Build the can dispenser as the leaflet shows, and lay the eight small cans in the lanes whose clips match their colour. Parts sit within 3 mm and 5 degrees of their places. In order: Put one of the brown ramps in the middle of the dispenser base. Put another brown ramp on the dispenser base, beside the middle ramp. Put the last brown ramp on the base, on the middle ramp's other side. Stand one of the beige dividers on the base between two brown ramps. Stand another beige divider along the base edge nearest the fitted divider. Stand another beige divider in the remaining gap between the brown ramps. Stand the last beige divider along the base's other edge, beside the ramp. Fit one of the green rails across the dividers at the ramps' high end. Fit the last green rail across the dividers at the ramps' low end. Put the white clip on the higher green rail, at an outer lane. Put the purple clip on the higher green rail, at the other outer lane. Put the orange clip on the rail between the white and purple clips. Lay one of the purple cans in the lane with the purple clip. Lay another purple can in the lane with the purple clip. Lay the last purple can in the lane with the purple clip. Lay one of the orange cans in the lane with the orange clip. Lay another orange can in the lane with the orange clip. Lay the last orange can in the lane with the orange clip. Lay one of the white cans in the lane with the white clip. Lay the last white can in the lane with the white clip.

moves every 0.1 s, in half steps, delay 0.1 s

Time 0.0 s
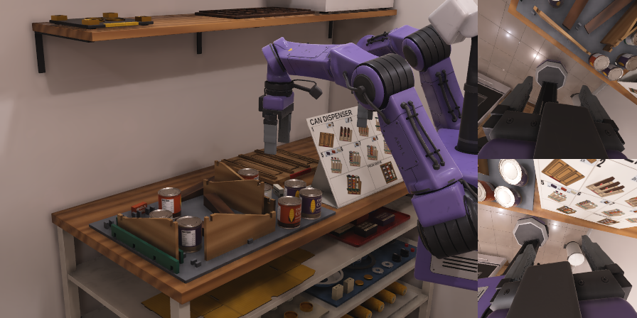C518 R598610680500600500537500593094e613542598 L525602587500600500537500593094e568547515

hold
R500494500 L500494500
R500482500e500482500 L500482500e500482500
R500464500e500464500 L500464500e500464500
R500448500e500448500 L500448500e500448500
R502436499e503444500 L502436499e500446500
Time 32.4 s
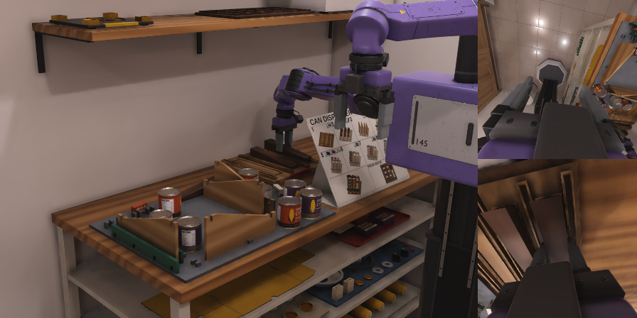C518 R545666789500600500571500571039e551586709 L565578539500600500429500571094e648523550

R500500500501500504500
R500504500502498506500
R500510500
R500516500
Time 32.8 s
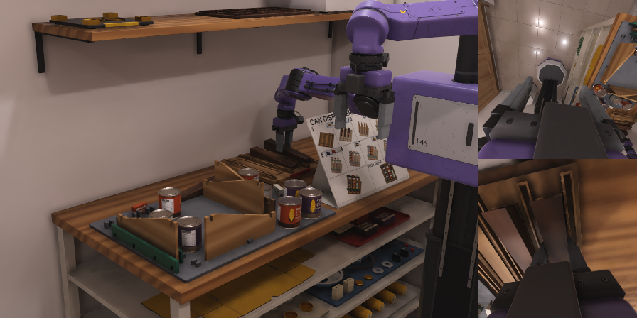C518 R545667789498600501570501571039e551586708 L565578539500600500429500571094e648523550

R503514497
R506508495
hold
R505500496
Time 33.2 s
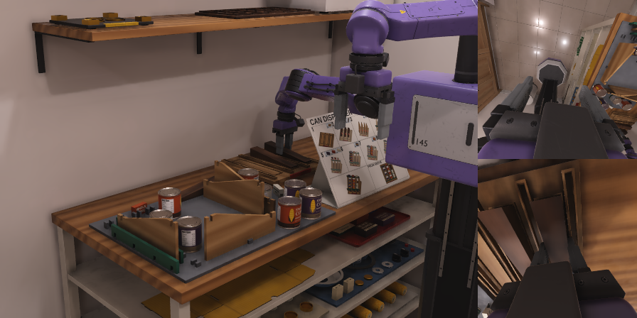C518 R545669788498600501570501571039e551586709 L565578539500600500429500571094e648523550

R505504496497500497500
R503508497496500495500
R503508497
R502506499
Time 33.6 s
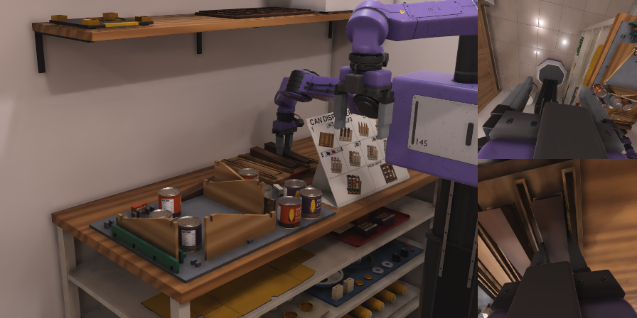C518 R545670788499600500570501571039e551587709 L565578539500600500429500571094e648523550

hold
hold
hold
R502502499500500500511
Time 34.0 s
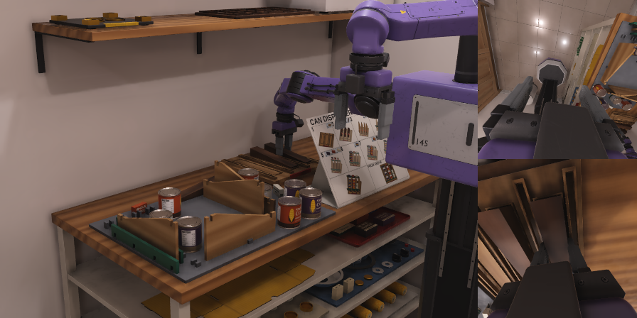C518 R545670788500600500570500571039e552588709 L565578539500600500429500571094e648523550

hold
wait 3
R500498500
R501492502
R501472502
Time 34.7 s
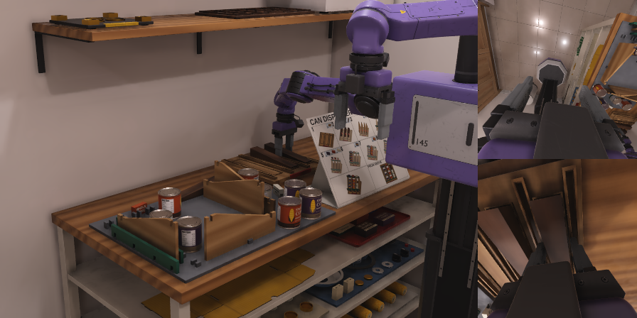C518 R545670788500600500570500571050e552588709 L565578539500600500429500571094e648523550

R500450500500502500500
R490432485500510500500
R476426465500520500508
R449440433500532500500
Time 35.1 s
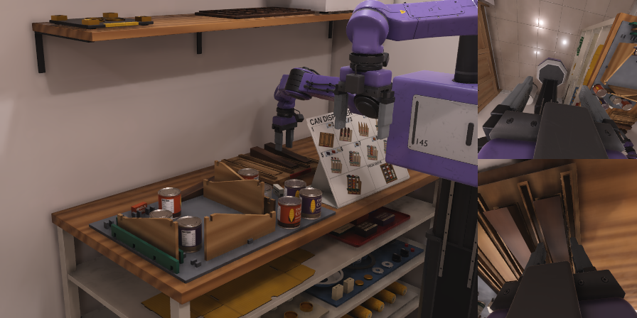C518 R545664788500600500571500570050e550584708 L565578539500600500429500571094e648523550

R426460405500542500500
R411482384497554500500
R406494375497562500500
R406500375497568500500
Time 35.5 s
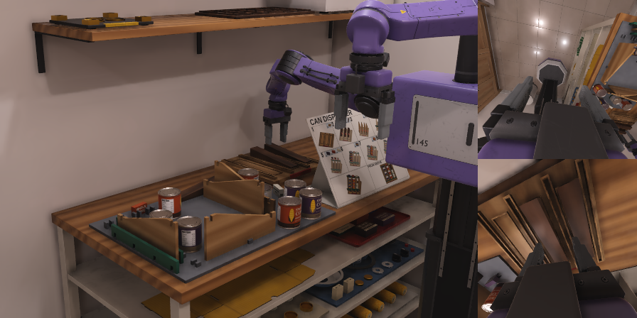C518 R534655774499600500586501552058e542569697 L565578539500600500429500571094e648523550

R406500375499572498500
R406500378499576498500
R408500377499576498500
R408500377497576500500e475484414
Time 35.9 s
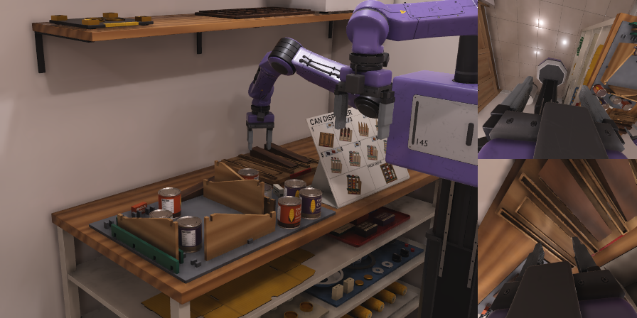C518 R518655753499600500599501512058e536559682 L565578539500600500429500571094e648523550

R406500378497576500500e478492411
R406500378497574500500
R407498379500570500500
R410498380500562500500
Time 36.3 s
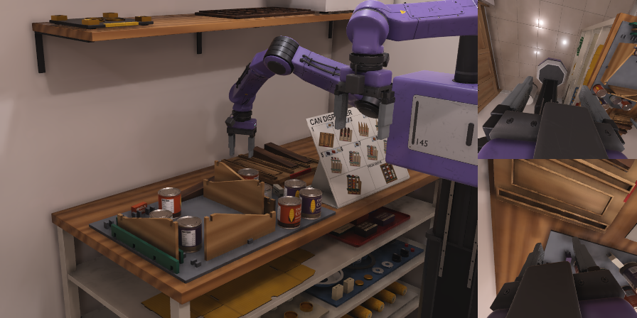C518 R501655732500600500594500466058e532557666 L565578539500600500429500571094e648524550

R412498386500556500500
R424504399498544501500e492514444
R438512419498532501500e493520457
R460522445498520501500
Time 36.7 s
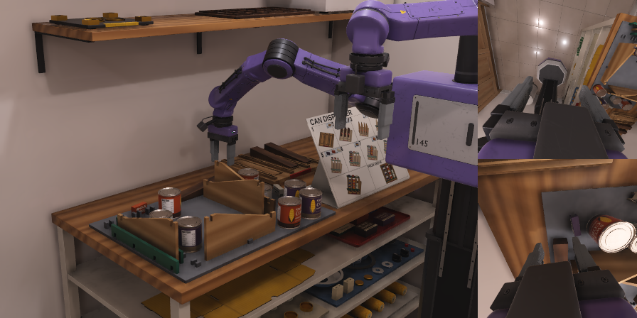C518 R486655712500600500577500436058e530558654 L565578538500600500429500571094e648524550

R476526468498512501500
R490520488500508500500
hold
R500502500
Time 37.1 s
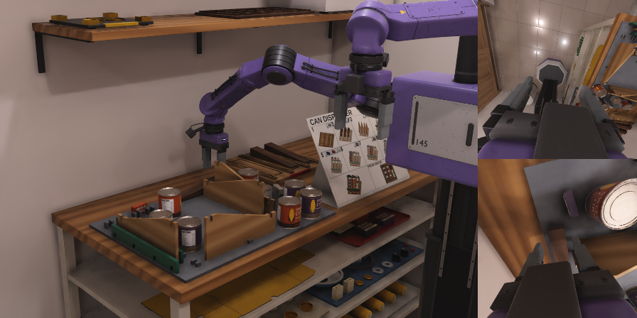C518 R480659704500600500570500429058e529562651 L565578539500600500429500571094e648524550

hold
hold
R499518498500498500500
R499536498500496500500
R500552500
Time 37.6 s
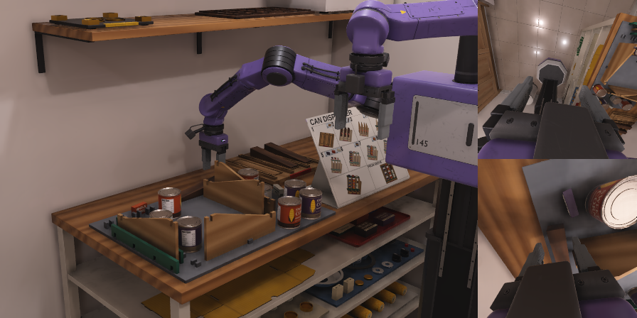C518 R480660704500600500570500428058e529562651 L565578538500600500429500571094e648524550

R500556500
R500548500
R500536500
hold
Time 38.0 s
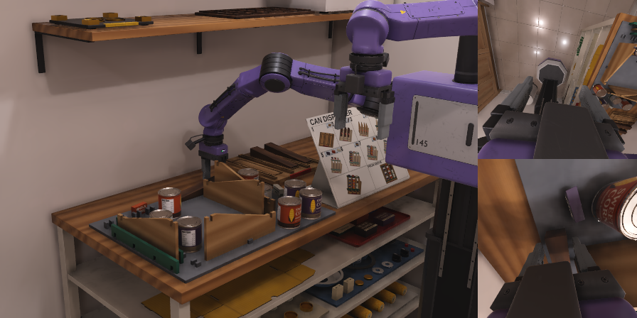C518 R480669704500600500571500429058e527568653 L565578539500600500429500571094e648524550

R502508499
hold
hold
hold
R500498500500500500460
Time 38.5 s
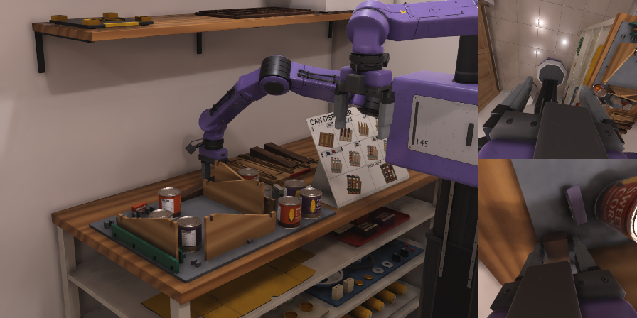C518 R480672704500600500571500429058e527569653 L565578539500600500429500571094e648524550

R500498500500500500460
R500498500500500500460
R500500500498500501490
R500500500498500501490
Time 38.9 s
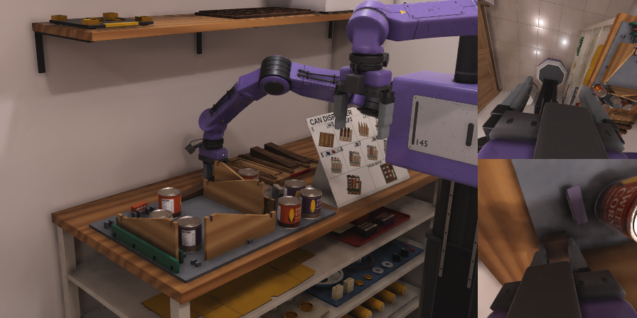C518 R480672704500600500571500429039e527569653 L565578539500600500429500571094e648524550

R500498500500500500490
hold
hold
hold
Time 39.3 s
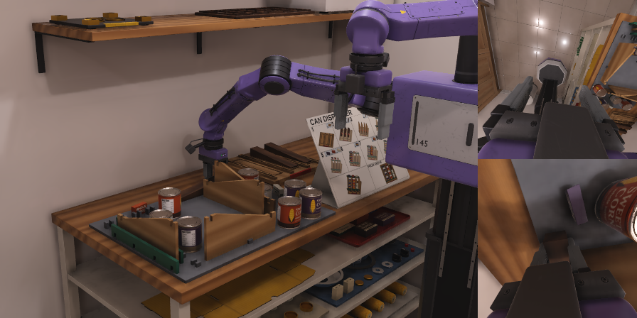C518 R480672704500600500571500429039e527569654 L565578539500600500429500571094e648524550

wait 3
R500474497
R500450497e507472484
R502430506
R506432526
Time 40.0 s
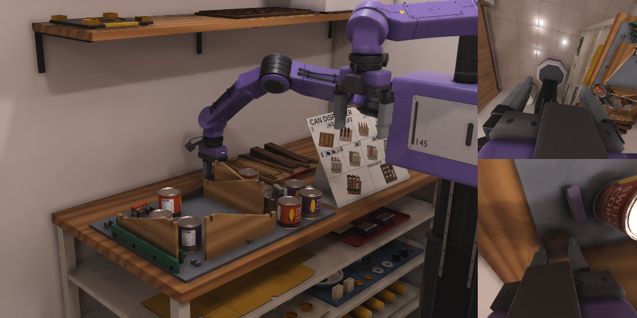C518 R479668704500600500571500430039e527567652 L565578539500600500429500571094e648524550

R510446565500502500500
R513466603
R519486632498494501500
R524498641498480501500
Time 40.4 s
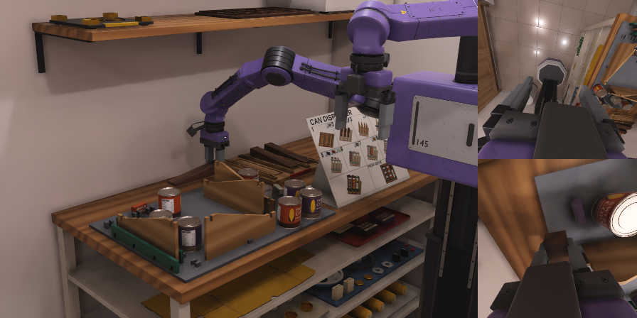C518 R481658712500600500570500429039e529563657 L565578538500600500429500571094e648524549

R528502628500456500500e510532593
R531500607501434502500e513528575
R532498585501420502500
R532498572501418502500
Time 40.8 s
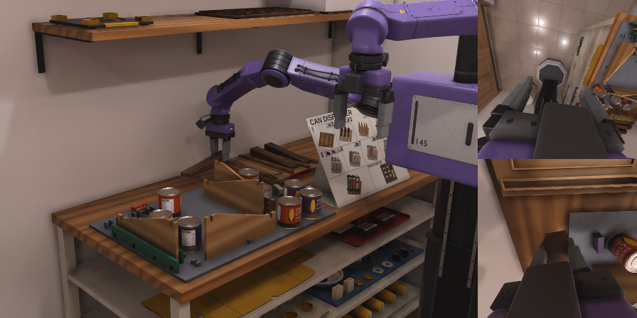C518 R485658735500600499584499446039e530568674 L565578539500600500429500571094e648523549

R531498568501420502500
R531498565501420502500
R535500564500420500500
R537500563500420500500
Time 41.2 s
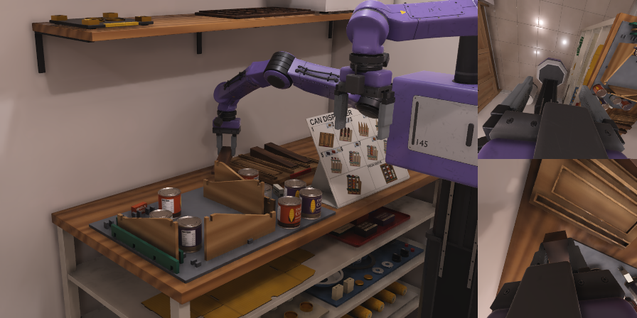C518 R491658748500600500600500493039e533570683 L565578539500600500429500571094e648524549

R542502564500420500500
R544504565501420502500
R547514565500426500500
R543522561500436500500
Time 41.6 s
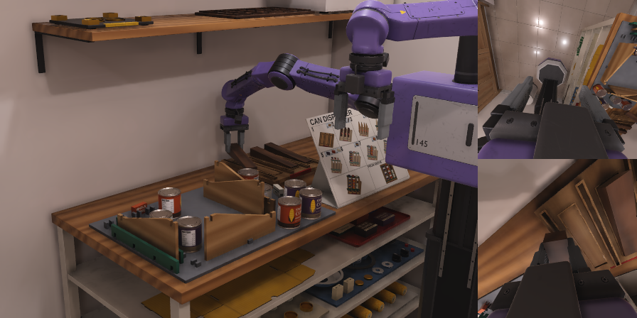C518 R498659759500600500591500540039e537573692 L565578539500600500429500571094e648524550

R533536546500450500500
R520540527501466502500
R509532511501482502500
R503514503500492500500
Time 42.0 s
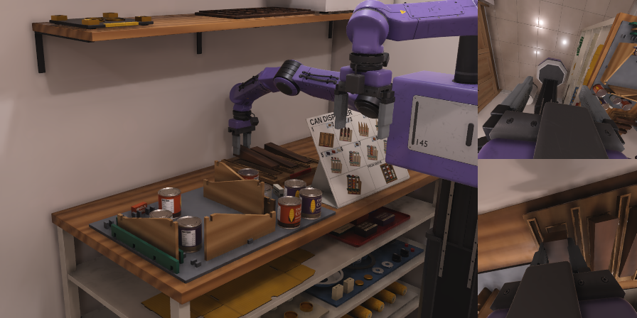C518 R504664768500600500573500568039e542579699 L565578539500600500429500571094e648524550

hold
hold
hold
hold
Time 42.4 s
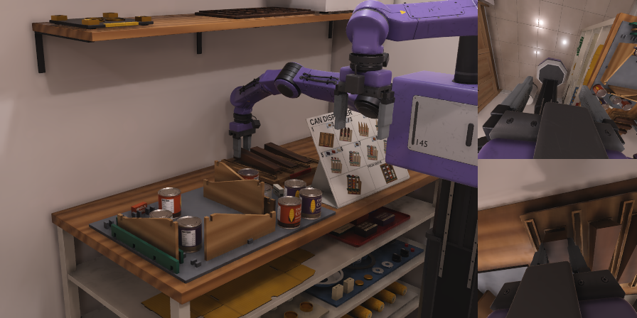C518 R504666768500600500570500571039e543581700 L565578539500600500429500571094e648524550

hold
R500498500501500502500
R498498501504500505500
R498504501
R500512500
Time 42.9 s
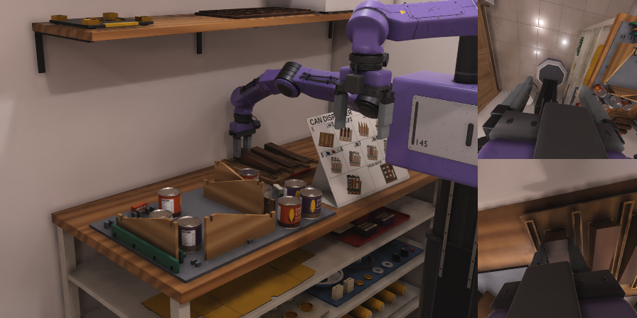C518 R504666769498600501570500571039e542580700 L565578539500600500429500571094e648524550

R503514497
R506508495
R503504495
R503502495499502498500
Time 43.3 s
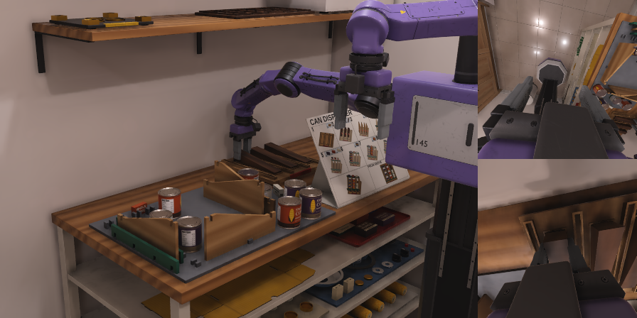C518 R504668768498600502570500571039e542580700 L565578539500600500429500571094e648524550

R505506496497502497500
R503510497496502495500
R504508499
R503506500
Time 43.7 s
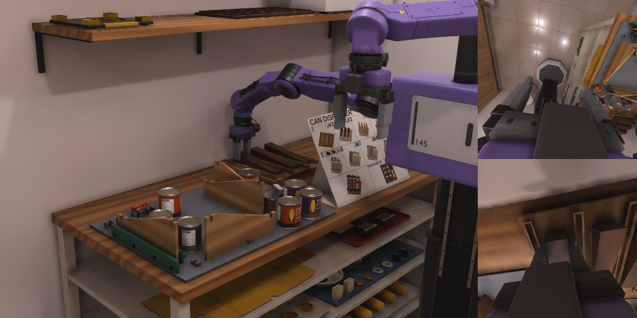C518 R504670768500600500570500571039e543582701 L565578539500600500429500571094e648524550

hold
hold
hold
hold
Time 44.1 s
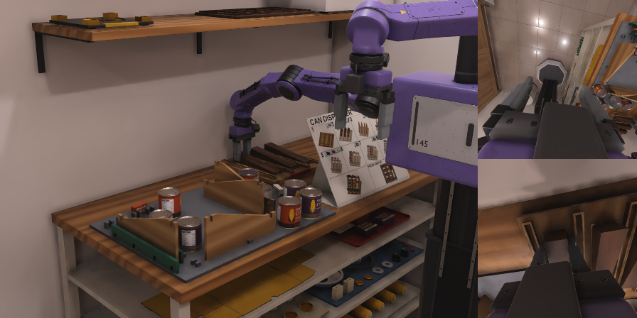C518 R504670768500600500571500571039e544583702 L565578539500600500429500571094e648524550

R502502499500500500511
hold
hold
hold
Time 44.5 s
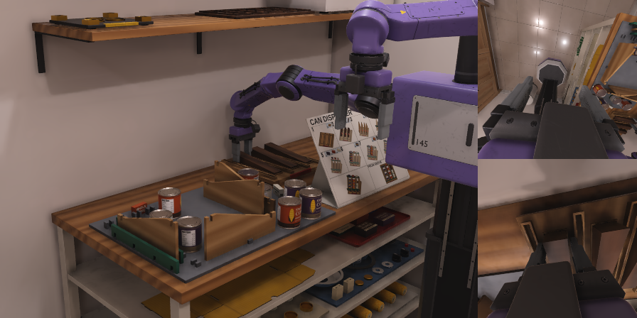C518 R504670768500600500571500571050e544583702 L565578539500600500429500571094e648524550

R500498500
R500496500
R500482500
R501458502500502500500
R500426497498498501500
R498396486497490503500
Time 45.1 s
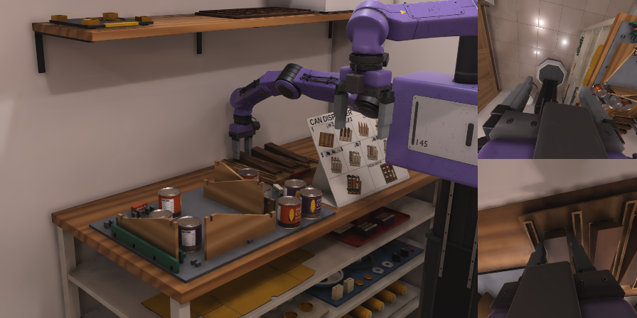C518 R504666769500600500571500570050e543582701 L565578539500600500429500571094e648524550

R496382461495482504500
R496384430495478507500e464404416
R495402397494474508481e465400396
R493426370492472509500e474404384
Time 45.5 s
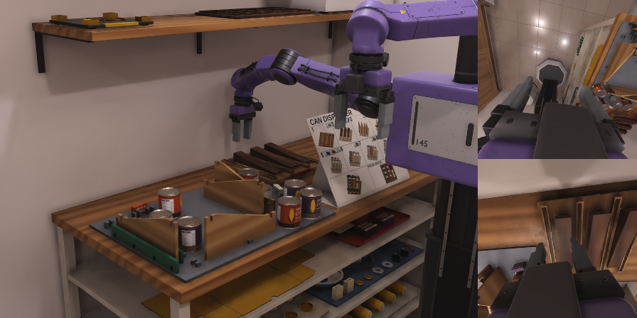C518 R503647761497600497563504577050e538569691 L565578539500600500429500571094e648524550

R492450356492468509500e485414382
R491470349491466510500e497424388
R491486346491462510500e505434394
R492494343490462513500e513442400
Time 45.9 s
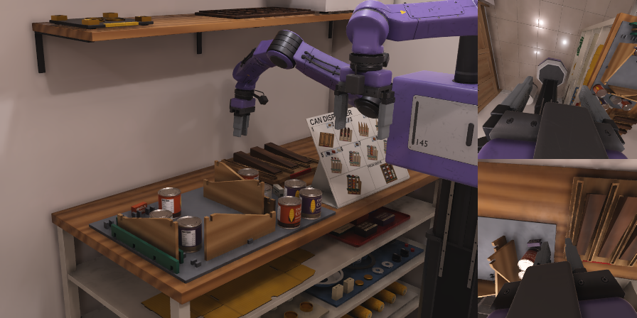C518 R502638737491599493547511587031e535553671 L565578538500600500429500571094e648524550

R492500343492460515500e522446404
R492500343492458515500e528450409
R492500343493456516500e533454415
R490500341494456518500e539458418
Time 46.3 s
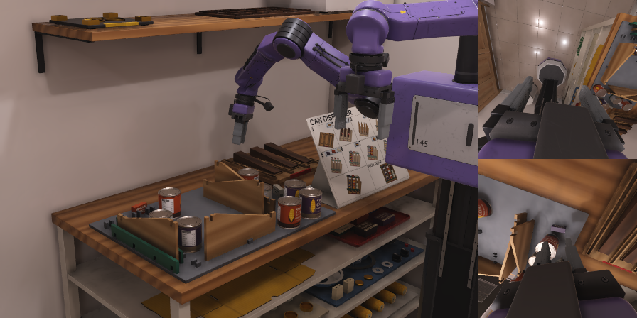C518 R500638710484598486524518595031e538543653 L565578539500600500429500571094e648524550

R492500343494456518500e543460423
R490500344495458519500e546464428
R490498344495458522500e550466432
R490500344495458522500e553470435
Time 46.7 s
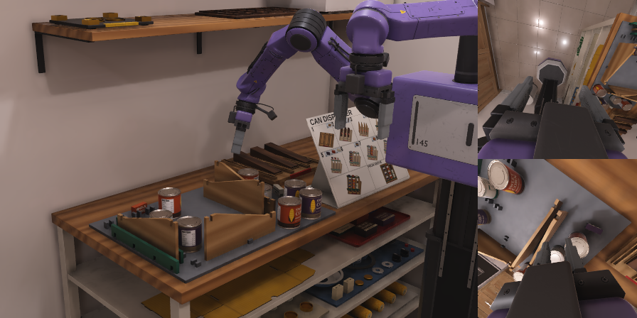C518 R498637684477595478497521598031e545536639 L565578539500600500429500571094e648524550

R492498343498458523500e552476438
R492498343498458523500e554480440
R492498343499460524500e555484441
R491498346499462524500e553490445
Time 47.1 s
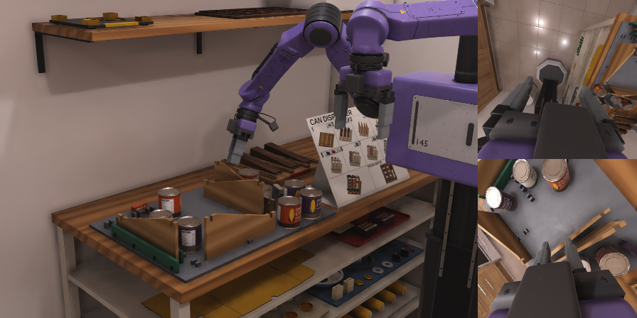C518 R496637657470591471470520593031e554532628 L565578539500600500429500571094e648524550

R491498346501464523500e553494445
R491498346501466523500e553500445
R491498346501468523500e552506444
R493498345502470522500e548502457
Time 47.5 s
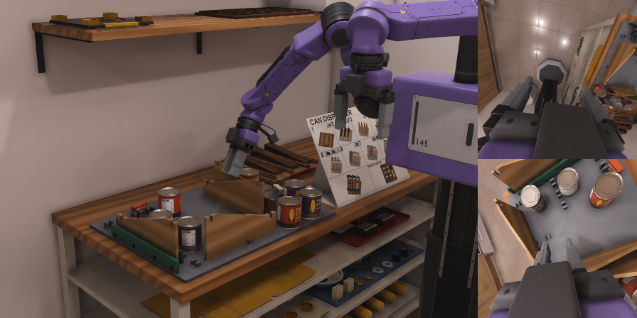C518 R494637630465587465449513585031e564531617 L565578539500600500429500571094e648524550

R493498347502472522500e537492482
R494498349503474519500e522482508
R493500363501480517500e510488509
R495506385500484513500e502500499
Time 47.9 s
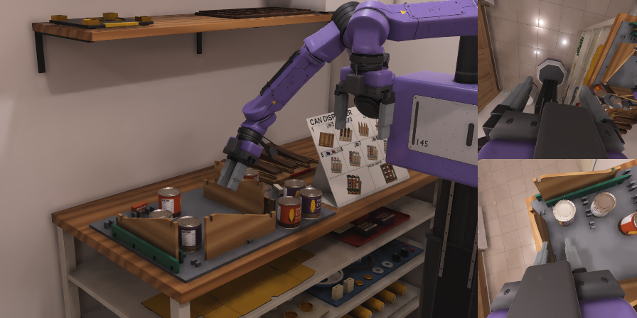C518 R493636604460583461435504576031e571530613 L565578538500600500429500571094e648524550

R495516413499490508500e490506498
R498524444499492506500e482510500
R498524470
hold
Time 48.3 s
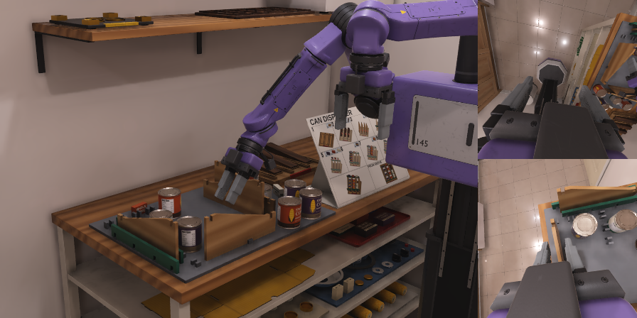C518 R492639590458581459430501572031e570530613 L565578538500600500429500571094e648524550

R500506497
hold
hold
hold
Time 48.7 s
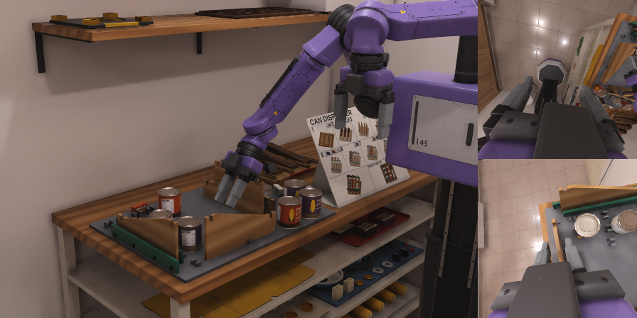C518 R492641589458581458430501571031e569531612 L565578539500600500429500571094e648524550

R502518499501500502500
R504540499503498500500
R504560499
R503570500
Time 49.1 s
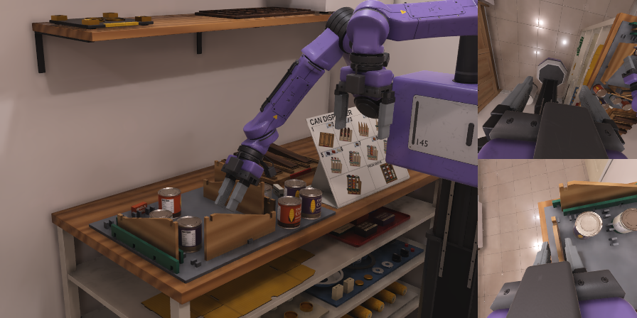C518 R493645589458581459429500571031e568533611 L565578539500600500429500571094e648524550

R501572502
R501570502
R500556500
R501542502
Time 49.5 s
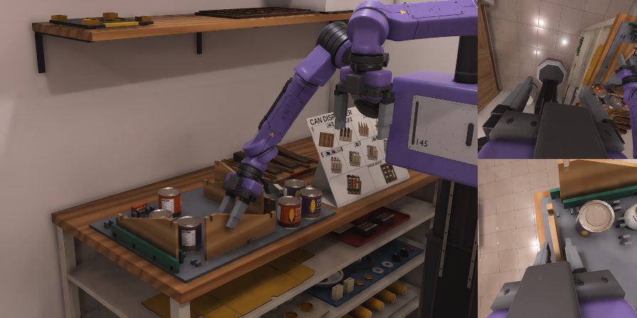C518 R493657589459581459429500570031e562541606 L565578538500600500429500571094e648524550

R500522500
hold
hold
hold
R501500502500500500469
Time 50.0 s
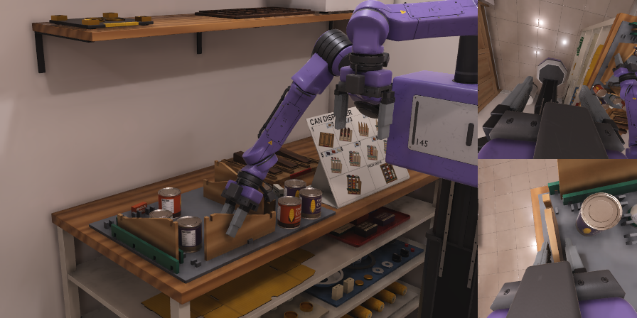C518 R493661589459581459429500571031e560546604 L565578539500600500429500571094e648524550

hold
hold
R500500500
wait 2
R500472500
